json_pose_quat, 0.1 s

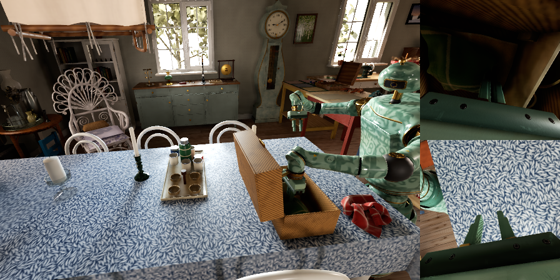R 508 -197 153, -7 42 -91, 98 18 0, 30. L 642 355 56, 1 -1 -100, 28 -96 1, 2. Base. Camera 857 1073 683, 16 -88 -44, -99 -17 -3
{"right": {"position": [0.508, -0.197, 0.153], "rotation": [0.165, -0.626, -0.749, -0.140], "gripper": 0.030}, "left": {"position": [0.642, 0.355, 0.056], "rotation": [0.003, 0.990, 0.141, 0.004], "gripper": 0.002}, "base": [0.000, 0.000, 0.000]}

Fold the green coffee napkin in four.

{"right": {"position": [0.507, -0.197, 0.153]}, "left": {"position": [0.644, 0.349, 0.050], "rotation": [0.005, 0.990, 0.141, 0.005], "gripper": 0.000}}
